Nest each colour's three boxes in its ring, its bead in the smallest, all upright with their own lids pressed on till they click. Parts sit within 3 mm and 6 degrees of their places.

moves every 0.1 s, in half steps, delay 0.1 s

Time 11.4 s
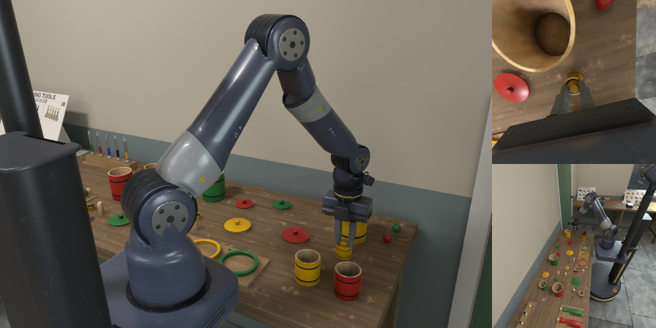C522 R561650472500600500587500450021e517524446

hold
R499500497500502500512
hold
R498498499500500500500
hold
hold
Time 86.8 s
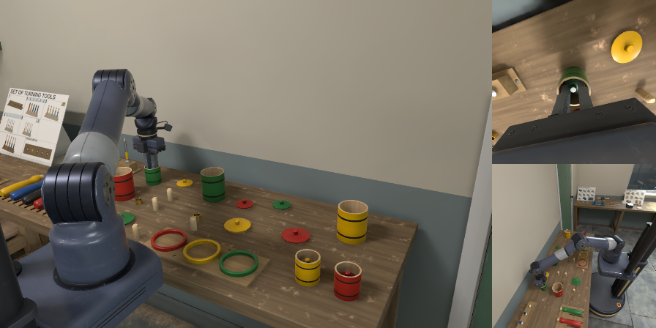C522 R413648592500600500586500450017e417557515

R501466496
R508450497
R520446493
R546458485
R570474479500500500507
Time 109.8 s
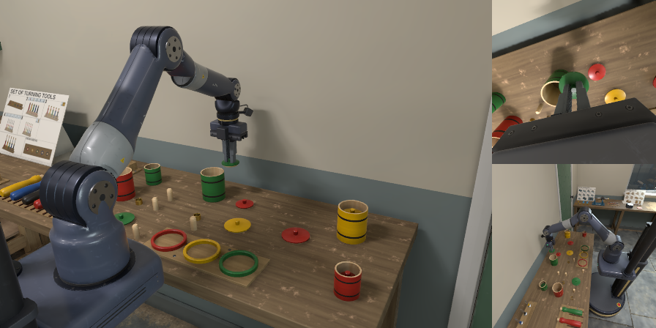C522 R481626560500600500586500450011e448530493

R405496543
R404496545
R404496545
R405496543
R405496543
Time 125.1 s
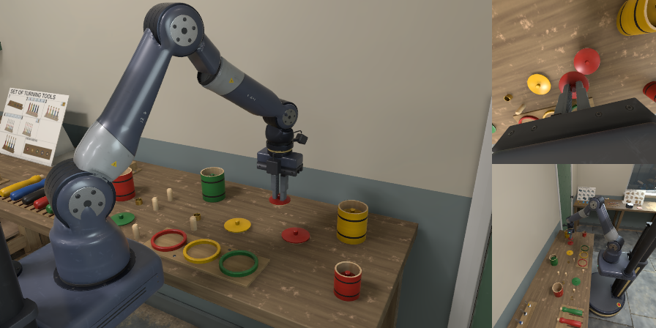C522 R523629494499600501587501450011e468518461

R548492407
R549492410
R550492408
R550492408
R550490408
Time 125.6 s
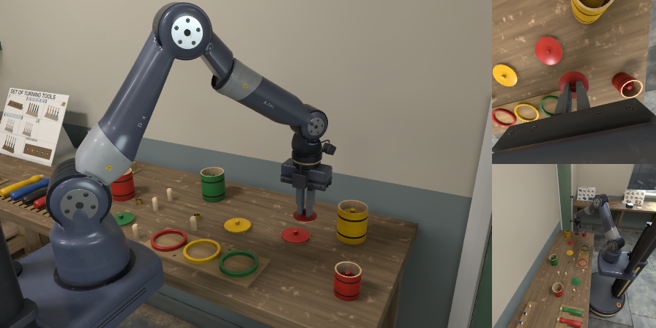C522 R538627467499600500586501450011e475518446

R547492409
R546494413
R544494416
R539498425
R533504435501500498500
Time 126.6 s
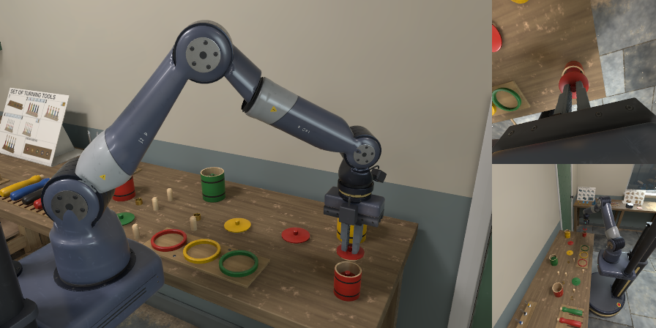C522 R555631436500600501586501450011e485525432

hold
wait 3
R497500501
hold
R499498502
R499498502
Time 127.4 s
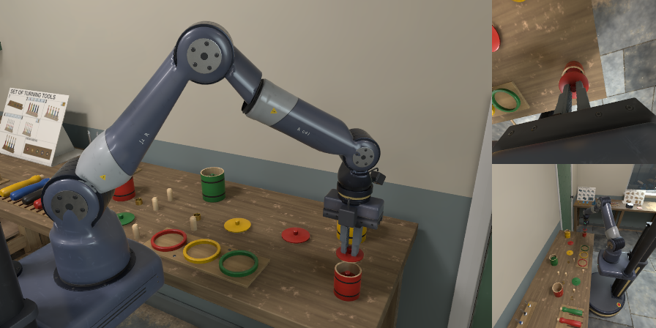C522 R555631436500600500586500450011e486525432

hold
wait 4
R498506499
R496516500
R496526500
R498532499
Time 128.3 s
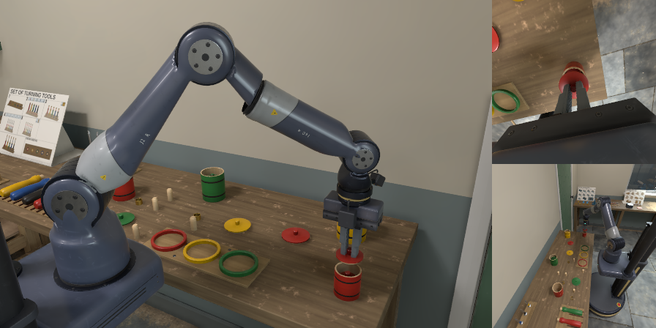C522 R555633436500600500586500450011e486526432

R498528499
R498520499
R497512501
R498510499
R500510500
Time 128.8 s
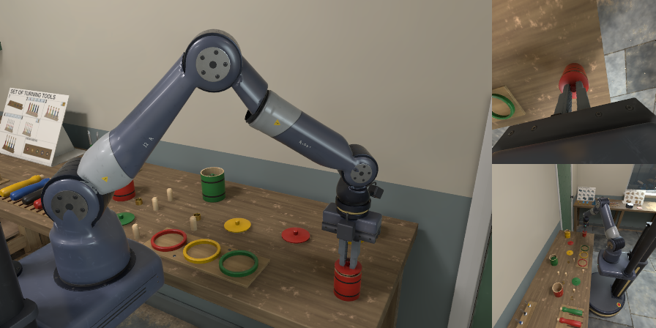C522 R554640436500600501586500450011e489529432

R498510499
R497512501
R497516501
hold
hold
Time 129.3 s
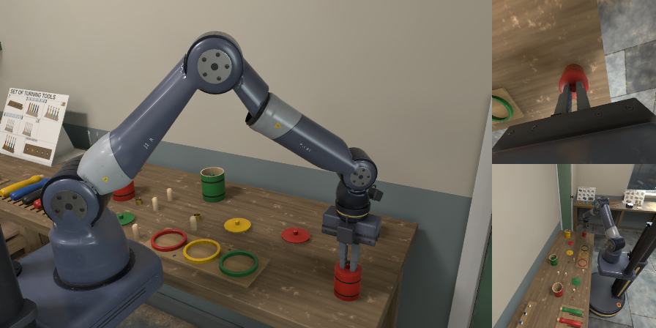C522 R555641436500600500586500450011e490530433

R498494499
R496472500
R488436508
R478414519
R457422535
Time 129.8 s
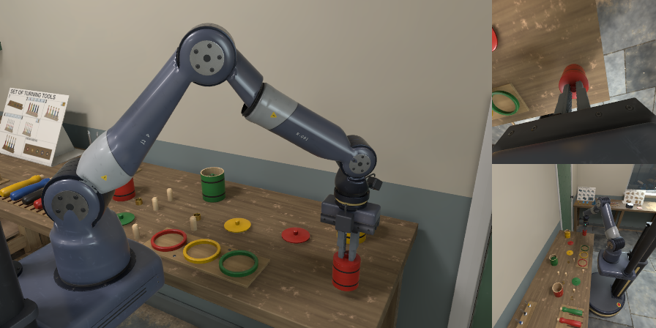C522 R553633437500600501586500450011e487526433

R437444549
R424466561
R416482569
R412488569
R413490567
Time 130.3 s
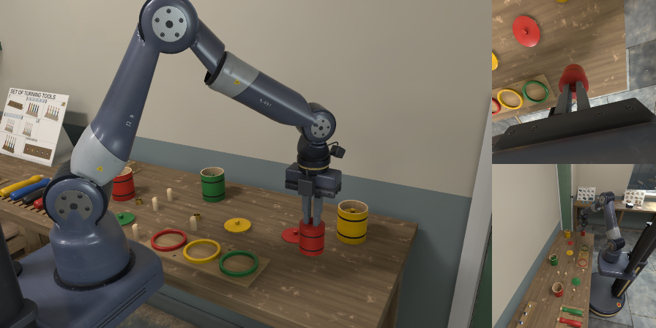C522 R534622453500600500586500450011e470513438

R414490568
R414490568499500502500
R414490570
R414490570
R414488568
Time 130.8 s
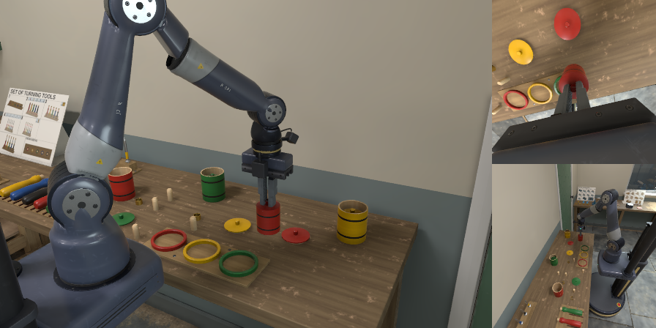C522 R508619474500600500587500450011e452505445

R414488568
R414490568
R416490569
R416490571
R414490570
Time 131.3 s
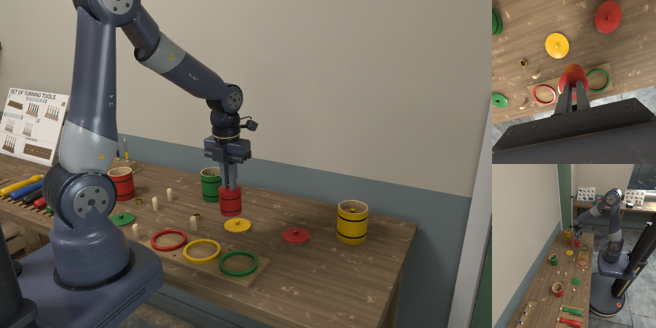C522 R487617490500600500586499450011e442502448

R414492570
R414490570
R414490570
R414490570
R416490571
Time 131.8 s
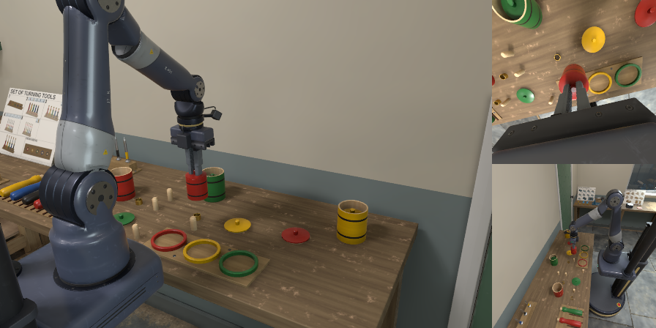C522 R463614509500600500586499450011e433501452

R415490573
R416490569
R416490569
R414490570
R413492572500500500500
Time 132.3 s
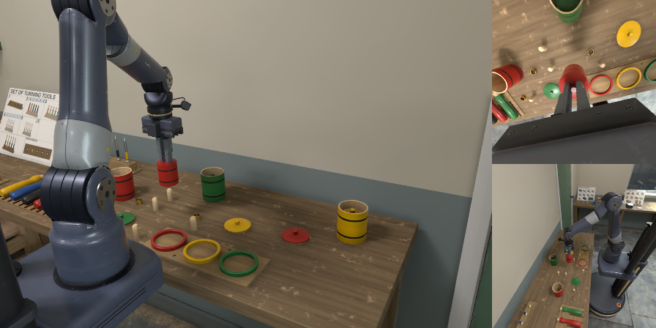C522 R437611530500600500586500450011e426504463

R416492569
R416490569
R416490569
R414490568
R418492565
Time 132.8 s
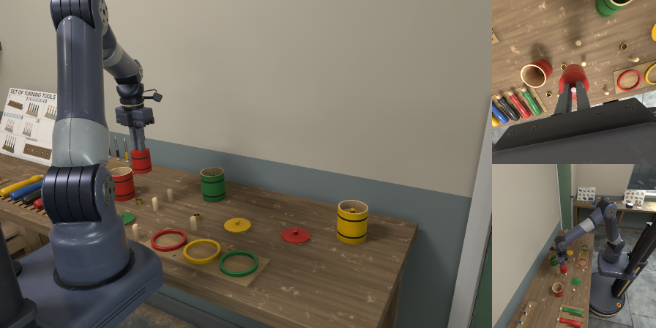C522 R416609548501600500586499450011e419509473

R420492564
R429496557
R439502549
R454512536
R467520524
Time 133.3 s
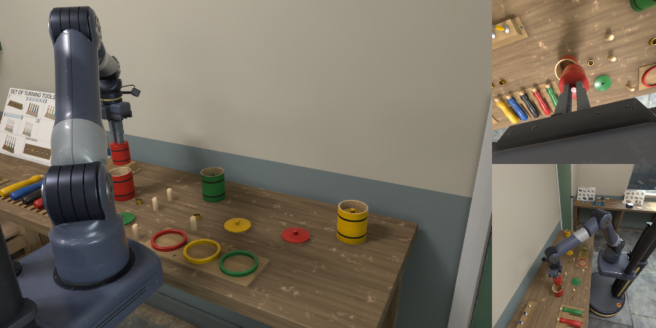C522 R396609564501600500586499450011e410518486

R485520511
R497516503
R501508498
R501502496
hold
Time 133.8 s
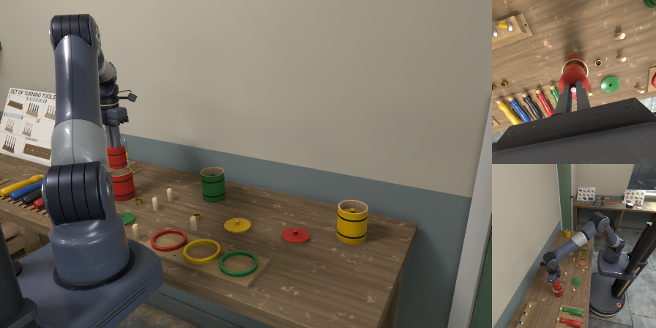C522 R392614566500600500586500450011e408522490

hold
hold
hold
R503498497
R504498495
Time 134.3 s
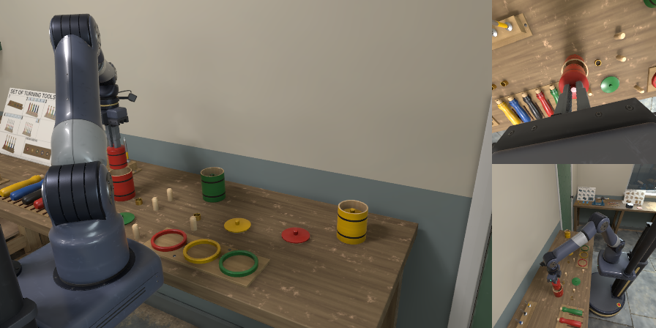C522 R392614566500600500586500450011e408522490

hold
hold
hold
hold
hold
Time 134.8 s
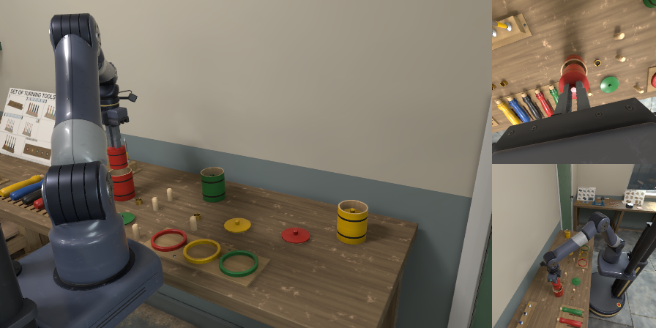C522 R393614566500600500586500450011e408522490

hold
R501510498
R501524498
R501540496
R501554496
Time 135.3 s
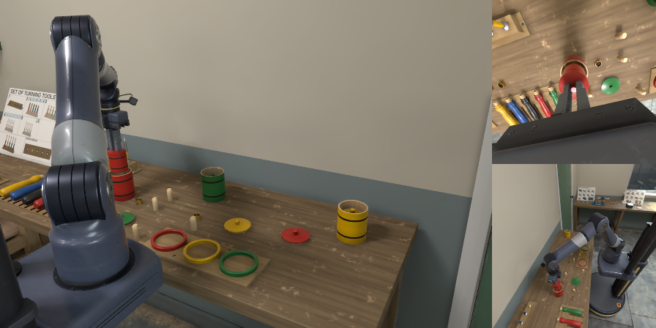C522 R393617566500600500586500450011e408523491

R501562498
R501560498
R501554496
R501546496
R501538498
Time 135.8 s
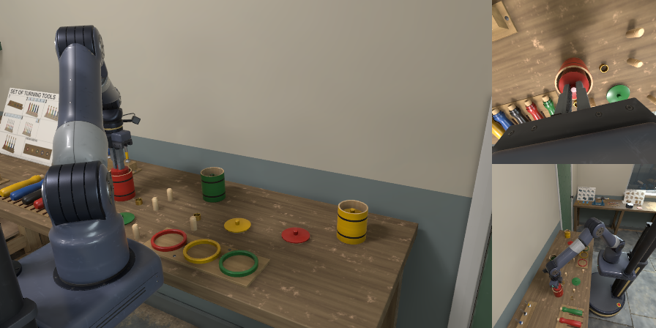C522 R393634566500600500586500450011e407528496

R501528498
R501520498
R501512496
R501504498
hold
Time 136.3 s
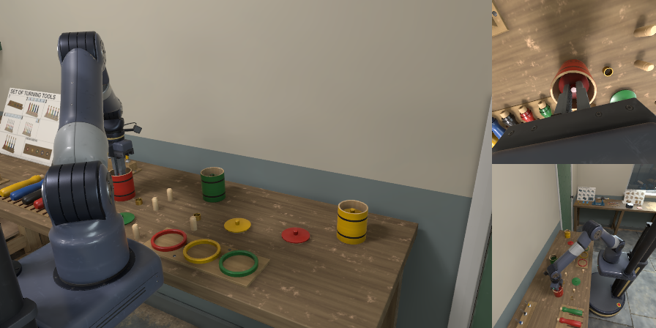C522 R393640566500600500586500450011e406532499

hold
R501500498500500500510
R501500498499500502508
hold
hold
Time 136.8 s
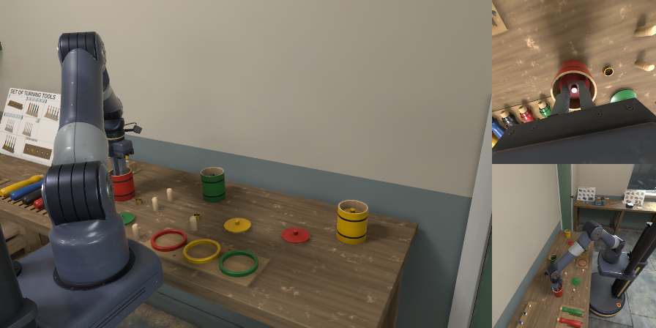C522 R393640566500600500586500450019e406532500

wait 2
R501482498
R501464496
R502450488
R507446475
R513462447
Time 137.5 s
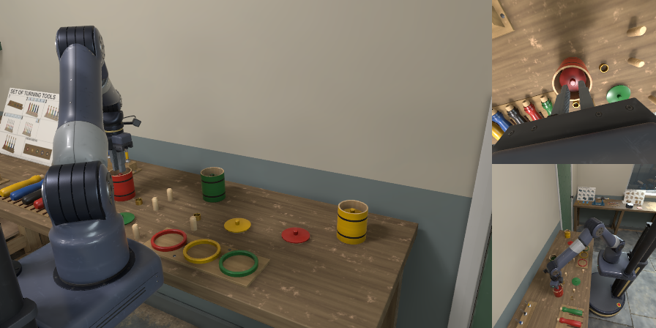C522 R393633564500600500586500450019e407529497

R519484422500500500505
R523500404
R526510398
R523514400
R523518406
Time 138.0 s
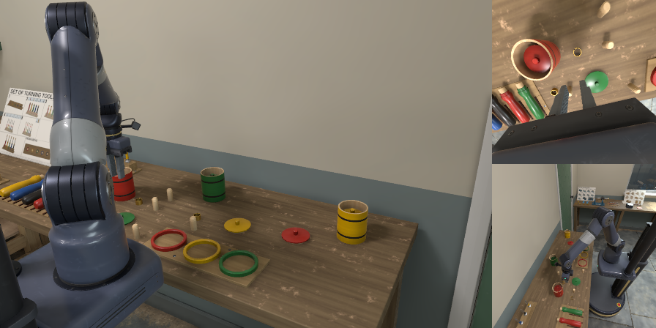C522 R399631542499600500586501450024e410516483

R520524420
R516530435
R512536457
R507536475
R504530489
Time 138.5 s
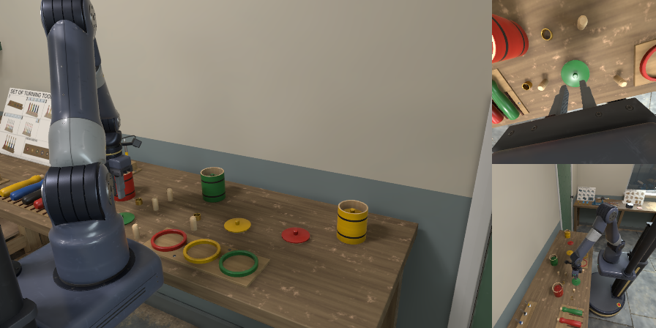C522 R403641524499600500587500450024e412512478

R501520496
R501510498501502498500
hold
R501498498500500500500
hold
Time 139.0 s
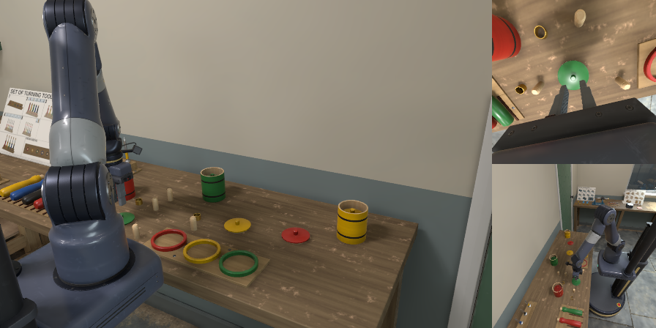C522 R403644524500600500586500449024e411514480

hold
R503508499
R503520499
R501532498
R501538498
R501538498
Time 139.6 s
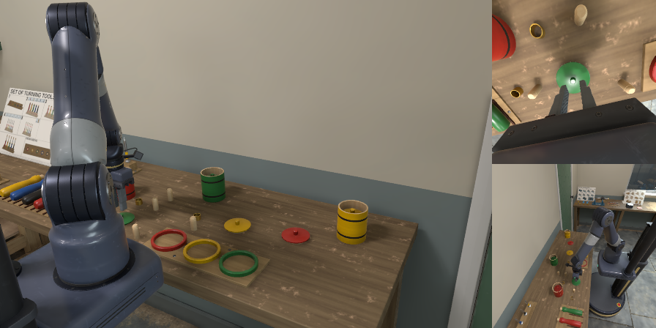C522 R403650524500600500586500449024e410517485

R503532499
R501522498
R501516498
hold
hold
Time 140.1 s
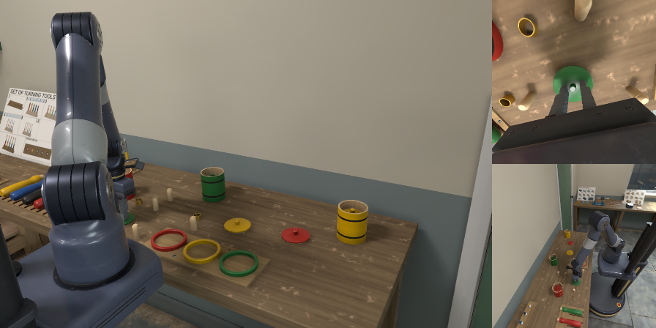C522 R403656524500600500586500449024e409521490

R503498499500500500475
hold
hold
hold
hold
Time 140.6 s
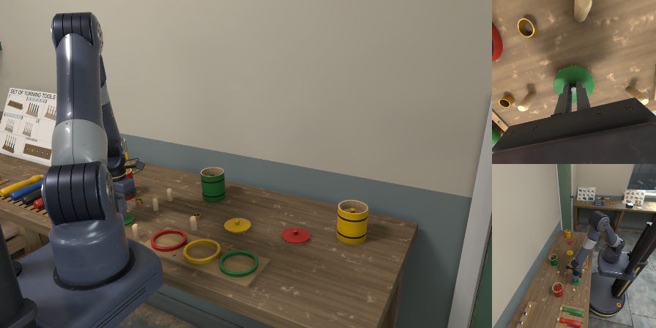C522 R403656524500600500586500449011e409521490

hold
R500482500
R500460500
R506436500
R515422506
R539430517
R561446530
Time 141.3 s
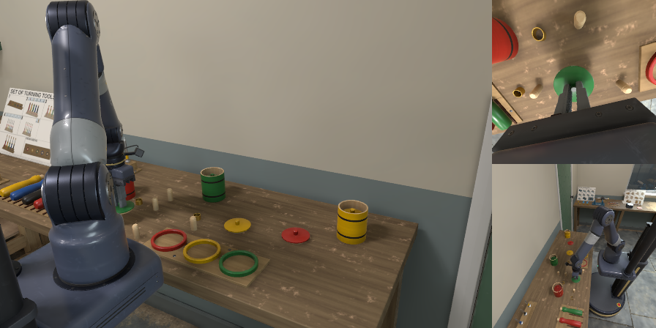C522 R404644525500600500586500449011e412514481

R578460538
R586468543
R592472545
R592472545
R592470545
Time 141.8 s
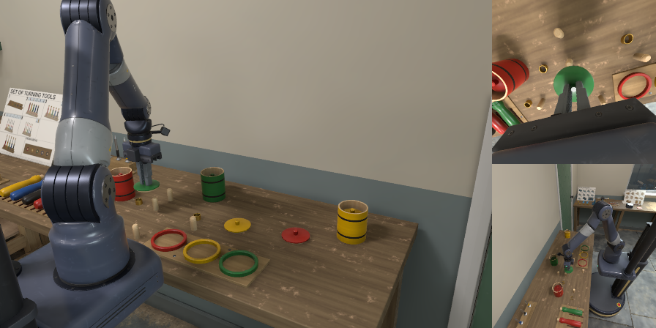C522 R425632535500600499586500449011e423512479

R592470545502500501500
R591472543
R591470543
R588472544
R583474542
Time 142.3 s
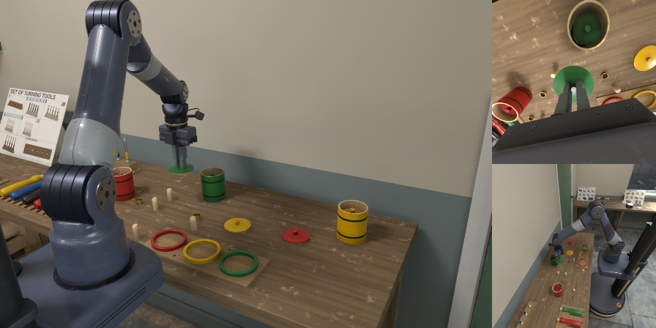C522 R453623549499600500586501449011e436517484

R576478537
R566484529
R548502520
R531516514
R517522506
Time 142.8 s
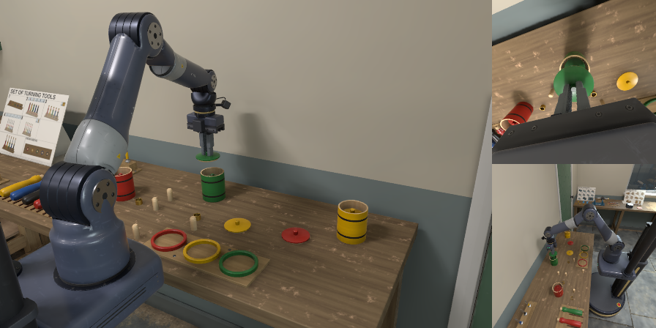C522 R470621558499600500586500449011e444524489

R504516501
R499508497
hold
hold
hold
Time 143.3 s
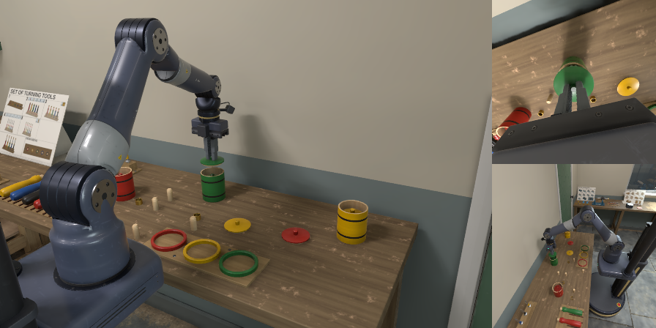C522 R471624559500600500586500449011e445525490

hold
hold
R499498497
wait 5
R499506497
R498514499
R498524499
R499530497
R500526496
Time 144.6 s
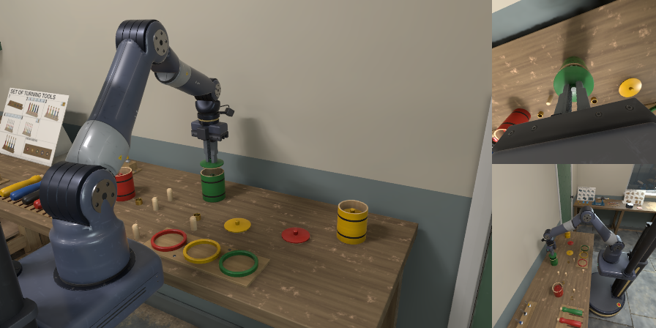C522 R471627559500600500586500449011e445527491

R499516497
R499512497
R499510497
R501510498
R501510498
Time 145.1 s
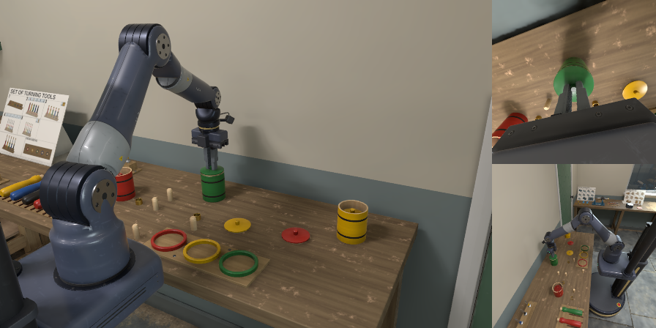C522 R471633559500600500586500449011e445529493

R501510498
R501514496
R501516496
hold
hold
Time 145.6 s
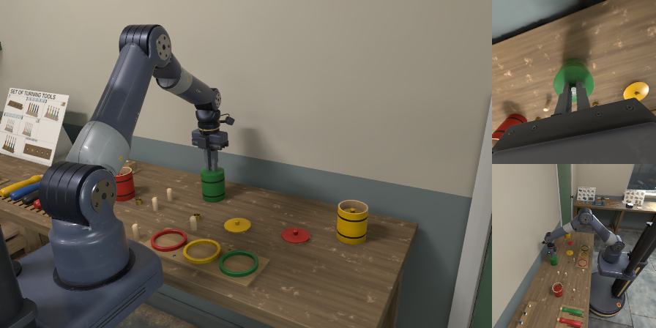C522 R471634559500600500586500449011e446529494

R499494497
R500472496
R501438496
R504414491
R507424471
R512448445
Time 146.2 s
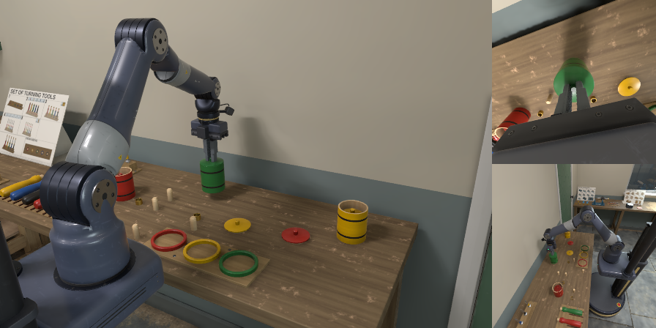C522 R471623558500600500586500449011e444524489

R520472420
R522486402
R524494391
R524496391
R525496394
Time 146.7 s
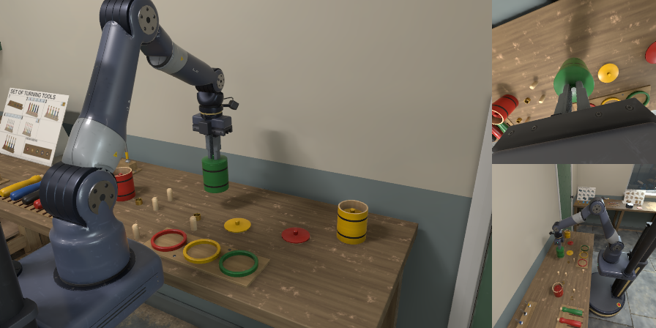C522 R476616536500600500586501449011e443512473

R525496394
R524496391
R524496391
R525496394
R525496394
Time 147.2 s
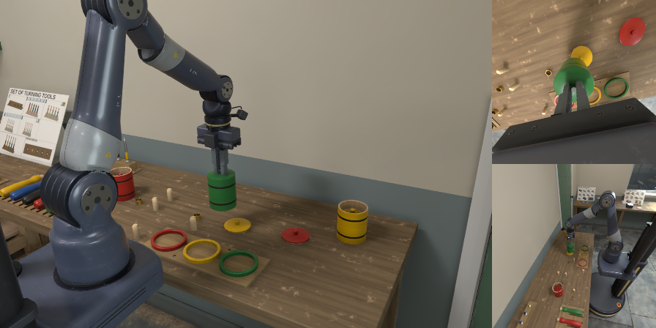C522 R483615507500600500586501449011e442504456

R523496393
R525496394
R524496396
R524498402
R522506414
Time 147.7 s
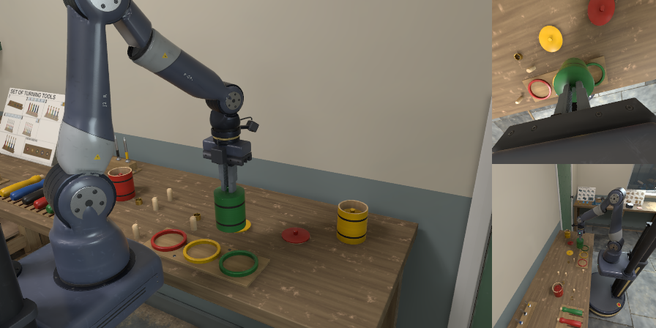C522 R490615478499600500586501449011e439500442

R519516428
R511530453
R507538477
R502532490
R501520498501500498500
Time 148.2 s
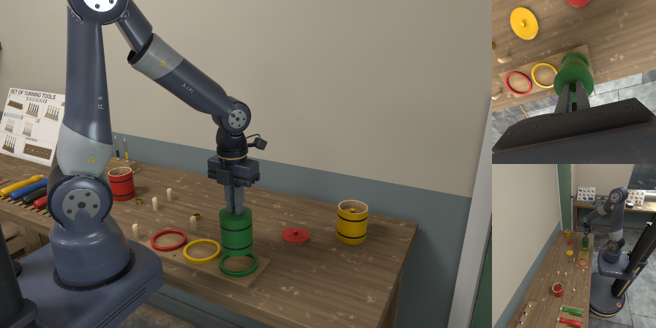C522 R493621462499600500586500449011e442501439

R500510500
hold
hold
hold
hold
